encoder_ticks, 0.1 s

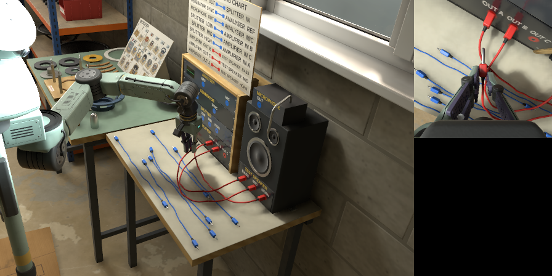R joints -54 99 83 106 -89 -92 -79, 753 30 88, 18 10 -98, 45 -89 -1, 14. Torso joints 618. Base. Camera 69 -1115 954, 47 71 -52, 86 -51 7
1430,3176,2996,3251,1039,1001,1153,14,618,0,0,2048

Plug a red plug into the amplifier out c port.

1455,3174,2996,3231,1037,1024,1259,0,616,0,0,2048
